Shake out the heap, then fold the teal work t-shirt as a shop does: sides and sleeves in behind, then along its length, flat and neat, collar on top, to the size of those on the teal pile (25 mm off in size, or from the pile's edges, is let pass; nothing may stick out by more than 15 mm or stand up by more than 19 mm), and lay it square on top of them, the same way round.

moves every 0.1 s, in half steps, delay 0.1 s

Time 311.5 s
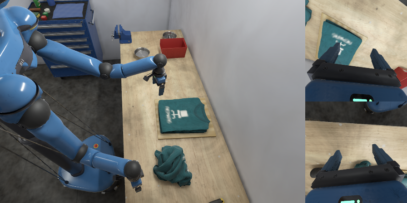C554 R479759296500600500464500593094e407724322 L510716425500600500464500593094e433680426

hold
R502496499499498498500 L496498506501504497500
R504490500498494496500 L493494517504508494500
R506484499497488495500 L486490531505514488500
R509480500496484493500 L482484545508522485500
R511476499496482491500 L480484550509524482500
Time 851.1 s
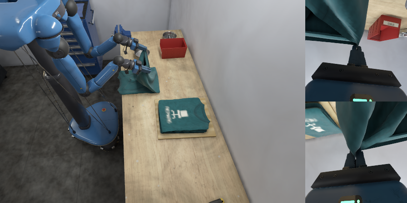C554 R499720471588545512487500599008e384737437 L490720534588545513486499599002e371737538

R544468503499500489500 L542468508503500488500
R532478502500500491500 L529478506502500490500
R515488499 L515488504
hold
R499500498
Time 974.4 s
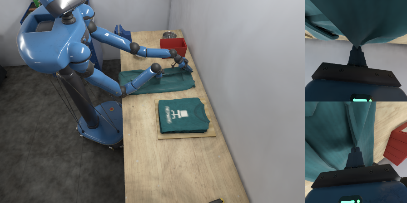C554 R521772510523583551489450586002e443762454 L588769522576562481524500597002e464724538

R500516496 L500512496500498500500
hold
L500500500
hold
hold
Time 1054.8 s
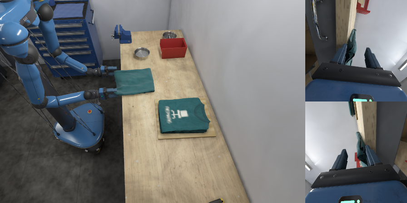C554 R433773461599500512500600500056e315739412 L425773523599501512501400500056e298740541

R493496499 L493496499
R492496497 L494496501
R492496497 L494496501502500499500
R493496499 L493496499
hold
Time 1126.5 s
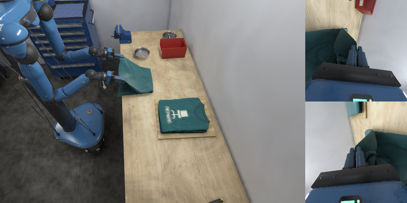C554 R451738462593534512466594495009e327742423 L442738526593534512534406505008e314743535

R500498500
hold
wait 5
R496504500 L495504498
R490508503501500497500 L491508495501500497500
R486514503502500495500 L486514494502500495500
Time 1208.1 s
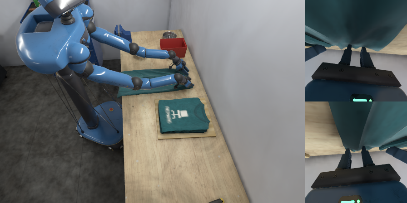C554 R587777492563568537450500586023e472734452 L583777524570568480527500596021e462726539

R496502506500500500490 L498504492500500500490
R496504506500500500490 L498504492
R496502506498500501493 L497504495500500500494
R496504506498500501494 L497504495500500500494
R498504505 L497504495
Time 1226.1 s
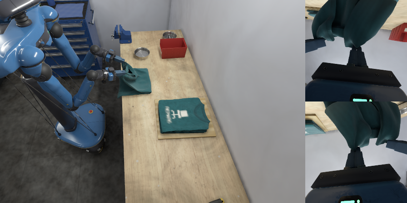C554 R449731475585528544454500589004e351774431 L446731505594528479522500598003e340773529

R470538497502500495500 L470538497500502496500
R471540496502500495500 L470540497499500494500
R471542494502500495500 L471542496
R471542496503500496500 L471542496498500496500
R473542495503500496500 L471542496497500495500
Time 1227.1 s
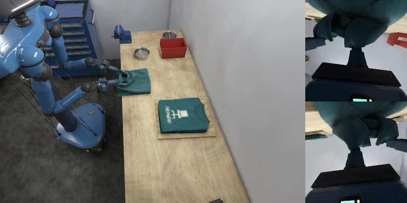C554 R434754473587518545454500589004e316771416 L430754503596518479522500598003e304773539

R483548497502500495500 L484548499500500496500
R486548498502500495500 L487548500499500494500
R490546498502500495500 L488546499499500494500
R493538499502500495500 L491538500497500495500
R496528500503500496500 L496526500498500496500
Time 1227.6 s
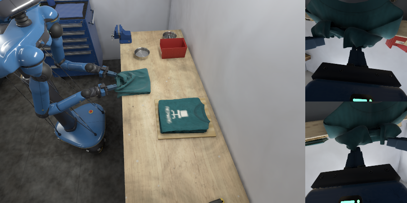C554 R430767472588513545454500589004e307768411 L426767503597512479522499598003e296770543

L497514499
R500504500
L500500500
hold
hold
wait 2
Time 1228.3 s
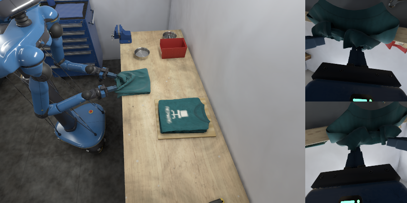C554 R430770472588511545454500589004e306767410 L426770503597511479522500598003e294770544

R502500499 L501500502
hold
R500500500 L500500500
hold
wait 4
R503488501 L502488499
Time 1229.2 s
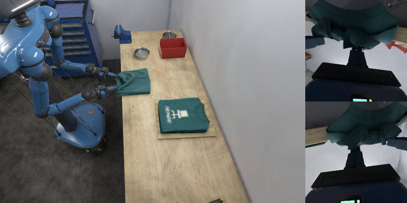C554 R430770472588511545454500589004e306767411 L426770503597511479522500598003e294770544

R504476500499500503500 L504474500501502502500
R509462500497500504500 L510462502500500504500
R514452502495500504500 L514452502501500506500
R517448503496500506500 L518448500502500508500
R520448504496500506500 L519450502501500506500
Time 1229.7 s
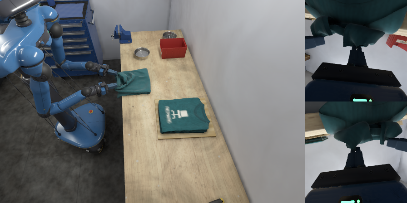C554 R432761473588515545454500589004e309769412 L428761503596515478522500598003e298771542

R522450505498500505500 L521452503501500506500
R524452504498500505500 L524452504
R527452505497500504500 L529452504502502504500
R529454506497500504500 L529452506503502505500
R531454505498500505500 L529454504501500506500
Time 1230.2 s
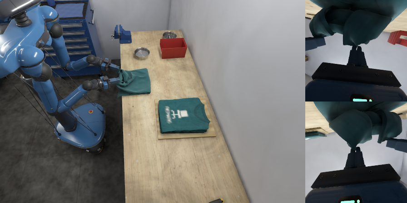C554 R439748474587520545454500589004e321773419 L435748504595520478523500597003e310774537

R529454504498500505500 L529454504501498506500
R529452504497502504500 L530454503501500506500
R530454503495502504500 L531454505500500504500
R531456505496500506500 L532456507502500504500
R534458506498500505500 L533458504503500505500
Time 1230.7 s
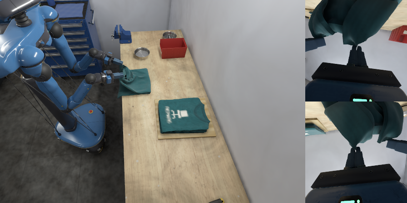C554 R447735475586525544455501589004e340775427 L444735506594525478522500597003e329775532

R537460507498500505500 L536460505501500506500
R538462506 L538462506500500504500
R540464505497500504500 L540464505500500504500
R541464507497500504500 L541464507502500504500
R543464506497500504500 L542466508502500504500
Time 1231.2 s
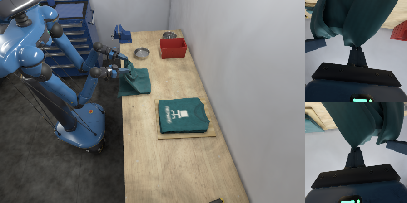C554 R458725477585530543454500589004e361772435 L454725507593530478523500597003e350771528

R543468506497500504500 L543468506500500504500
R544468508498500505500 L545468505500500504500
R544468508 L543468506503500505500
R545468505499500503500 L543468506
R545470505497500504500 L546470507500500504500
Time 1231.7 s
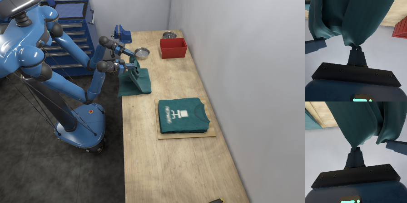C554 R470716479584534543454500589004e379764440 L466716509592534479523500597003e367763527

R546472507497500504500 L546472507500500504500
R546472507497500504500 L546472507502500504500
R546472507497502504500 L546472507502498504500
R546474507497502504500 L547474506500498504500
R548476508498500505500 L547474506500500504500
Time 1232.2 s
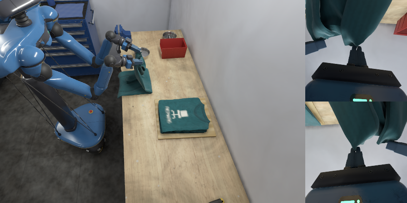C554 R483708480582538542455501589003e394755443 L480708511590538480522500598003e381753527

R548476508 L548476508502500504500
R549480505499500503500 L548482508502500504500
R549486505497500504500 L550486507500500504500
R550490507497500504500 L552488506501500506500
R553492508498500505500 L553492508503500505500
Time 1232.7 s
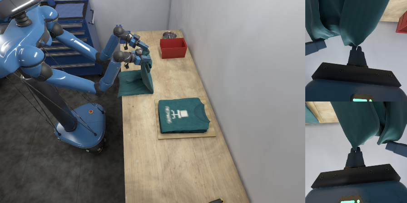C554 R497703482580543541454500589003e404744445 L494703512588543480522500598003e392743528

R553494508498500505500 L551494509503500505500
R553496508495500504500 L551498509501500506500
R550502507495500504500 L550504507501500506500
R548510508496502506500 L550510507501500506500
R547520506496502506500 L549520505501500506500
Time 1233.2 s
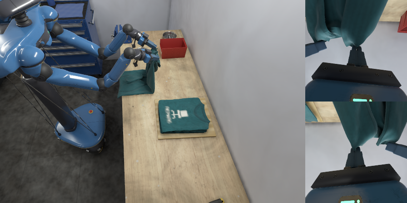C554 R512703485578548540454501589003e412734447 L509704515585548480522500597003e400732529

R547528506496500506500 L547528506503500505500
R545532505496500506500 L545532505503500505500
R542532504496500506500 L540530505502500508500
R533526504498500505500 L533524504501500506500
R521518503499500503500 L521518503502500504500
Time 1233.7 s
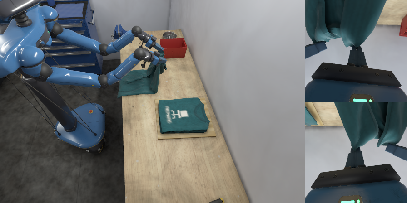C554 R526712486574555538454500589003e418724447 L522712516582555481523500597003e406721530

R509510500499500503500 L510510502501500502500
hold
hold
hold
hold
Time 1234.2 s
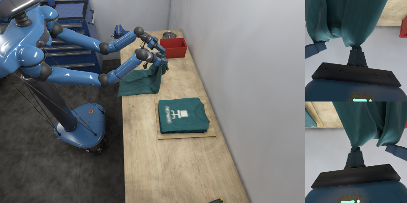C554 R527713486574556538454500589003e418723447 L523713516581555481522500597003e406720530

hold
hold
hold
hold
R491490500501500497500 L490492498
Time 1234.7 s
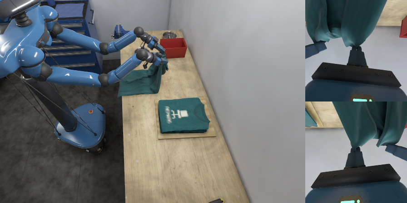C554 R527713486574556538454500589003e418723447 L524713516581555481522500597003e406720530

R481482498 L479482499499500498500
R468474498502500495500 L467474496499500494500
R458470496504500494500 L458470496499500494500
R453470494504500494500 L453470494499500494500
R451472495504500494500 L451472495498500492500
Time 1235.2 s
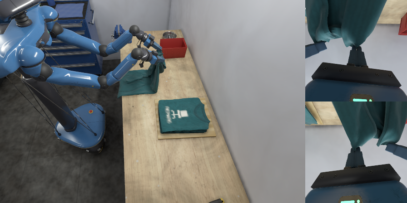C554 R520707486576552539454500589003e416728447 L516707516583552481522500597003e404725530

R451476495504500494500 L450478493496500493500
R451484495504500494500 L450484493496500493500
R451498495503500492500 L451498495498500492500
R451512495503500492500 L451512495498500492500
R451522495504500494500 L453522494498500492500
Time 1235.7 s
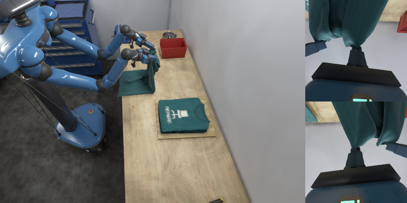C554 R506704484580545541454500589003e410737446 L502704514587545480522500598003e398735529

R454526496504500494500 L454526493498500492500
R454528496504500494500 L453526494499500494500
R453526494504500494500 L453524494499500494500
R453524494502500495500 L453524494499500494500
R454524493502500495500 L453526494498500496500
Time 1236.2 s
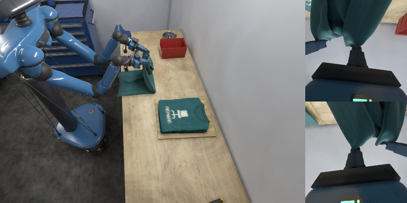C554 R491712482582538542454500589003e396753444 L488712512590538480522500598003e384751528

R454526493502500495500 L453526494498500496500
R453526494503500496500 L454526493499500494500
R453524494503500496500 L454524493
R453526494502500495500 L453524494498500496500
R454526496 L453526494498500496500
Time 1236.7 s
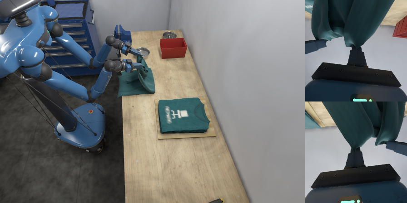C554 R480718481584534543455500589003e386761441 L476718511592535480522500598003e374759528

R455526495503500496500 L454528493500500496500
R455528495503500496500 L454528493499500494500
R454530493502500495500 L454528493
R454530493 L455528495498500496500
R455530495503500496500 L455530495497500495500
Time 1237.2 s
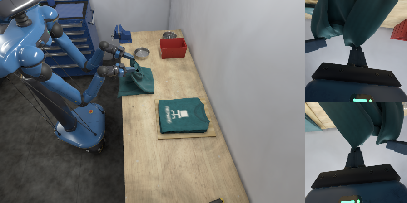C554 R467726479585530543455500589003e370769437 L463726509593530479522500598003e358768528

R458530496503500496500 L455532495
R457532494502500495500 L457532494500500496500
R460534495502500495500 L462534494500502496500
R464538495503500496500 L464536495499502494500
R467540496503500496500 L467540496
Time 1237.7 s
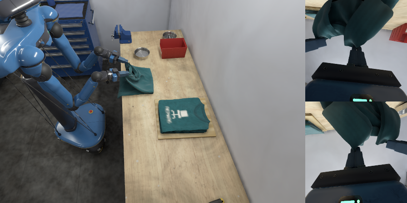C554 R456735478586525544455500589003e352774431 L452735508594526478522500597003e340773530

R469542495502500495500 L467542496498500496500
R469544495 L469544495498500496500
R469546495501500497500 L469544495498500496500
R470544497503500496500 L470544497499500494500
R470544497502500495500 L470544497499500494500
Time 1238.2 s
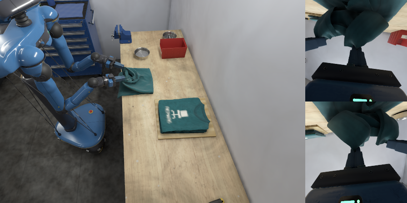C554 R447748476587522544455500589003e334775424 L443747506595522478522500597003e322775533

R471544496502500495500 L470544497497500495500
R471544496504500494500 L471546496497500495500
R474546497504500494500 L474546497499500494500
R479548497504500494500 L477548498498500492500
R480548496505500491500 L481548498498500492500
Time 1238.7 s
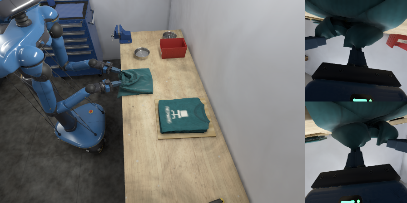C554 R439760476588516545455500589003e319772417 L435760506596516478522500598003e306773538

R480546496505500491500 L483546497498500492500
R486538498504500494500 L486538498498500492500
R491528500503500496500 L488528499
R496516500 L495516498499500498500
hold
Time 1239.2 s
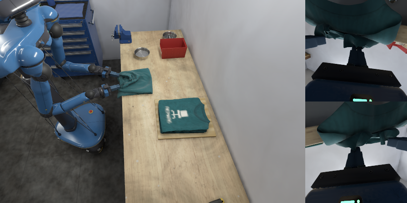C554 R436770475589509545455500589003e312770413 L431770505597509478522500598003e298771540

L500500500
hold
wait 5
R496502497499498498510 L498504501500500500510
R494504496499498498525 L494506501500500500525
R490504494 L490506503
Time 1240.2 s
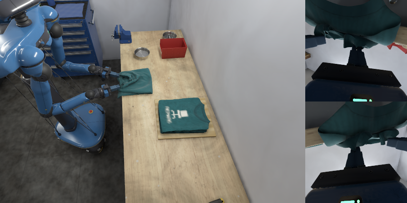C554 R435771475588508546454500589003e311770413 L431771505597509478522500598003e298771540

R485504492500500500530 L485506505500500500525
R480506490 L478506504
R472504489500500500519 L472504502
R471500490498502501500 L470500501
R473498491499502503500 L470496503500498500504
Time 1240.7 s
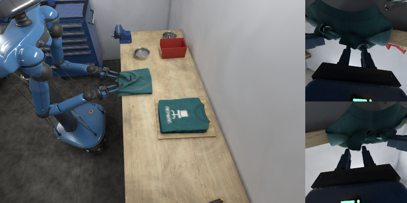C554 R430772473588508546454501589036e306768411 L426772506597509478522500598034e293769542

R476496492499502503500 L472496502501498502500
R476496492 L477496502501498502500
R487496495500502500500 L486496503
R496498500500502500503
hold
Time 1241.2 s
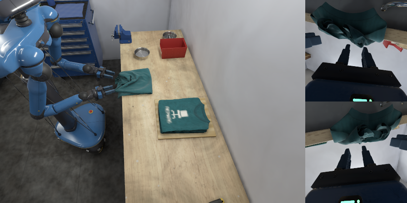C554 R424771470589510544455501590036e302765406 L419771507597510480520500598038e287767546

hold
hold
hold
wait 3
R504492498500504504500 L504490503500494504503
R509480496499512507507 L506478508501486506509
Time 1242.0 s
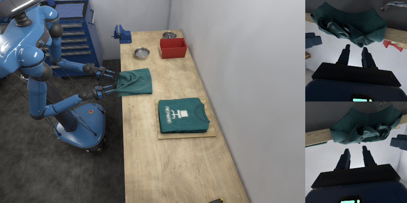C554 R424771471589510544456501590039e302765406 L419771507597510480520500598038e287767546

R514466491498520510500 L511468514501480511500
R520458486497528512513 L514460520500474513514
R522460485495530513500 L517460521500470513500
R521464488495528512504 L517464521503472514504
R521468492486514511500 L517468516511488514500
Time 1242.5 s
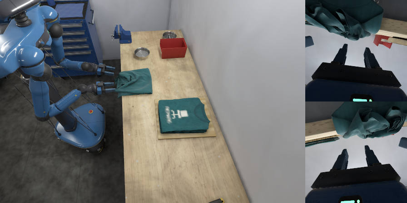C554 R428763468595520525474499597052e311768405 L422763511598520500500501600052e296770547

R521472497476496510504 L520474513520504515504
R521476498470488508500 L521476512527510514500
R521478498470486508504 L520476510527512514504
R524480499470486508500 L520480510528514515500
R524482499472486507504 L522480509528514515504
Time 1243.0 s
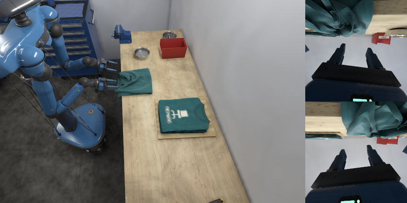C554 R434755467592533520473518595064e321773414 L428755515594532504502482598064e307773540

R524482499472488507500 L524482508527514514500
R526482498470488508503 L525484510525512515504
R526484498470488508500 L524484513525512515500
R526484498470488508504 L525484510527512514503
R526484498470488508500 L525484510527512514500
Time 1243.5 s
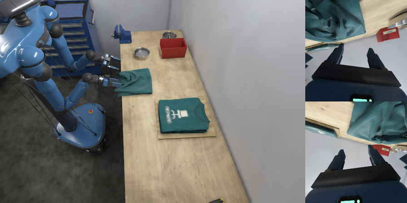C554 R441751466587545521460540582071e335775425 L434751518589545502518459590072e322775533

R526486498470486508503 L525484510526512516503
R527486500472484507500 L525486510525516515500
R527484500475482508503 L527486509522518514503
R527484500478480509500 L527486509520520515500
R529486499478480509503 L527484509520520515503
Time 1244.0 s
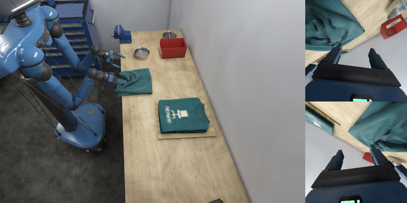C554 R448746466581556519446557562081e353774433 L441747520583556502537443574081e340773530

R529486499475480508500 L526486507522520514500
R529488499475480508503 L526486507522520514503
R529488499478480509500 L529486508520520515500
R530486501478480509503 L529488508520520515503
R530486501475480508500 L529488508520520515500
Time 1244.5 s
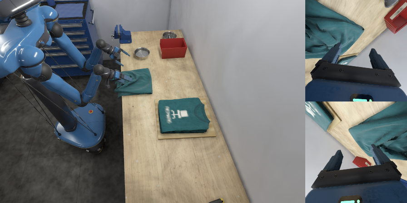C554 R456743466572567520431563536087e370769438 L449743523574567499558437552087e358768529

R529488499475482508503 L529488510520520515503
R530490499477482507500 L529488510521520512500
R530490501478480509500 L529490508521518512500
R525490501481484507500 L523492506517514512500
R517492498487490504500 L516494506511512508500
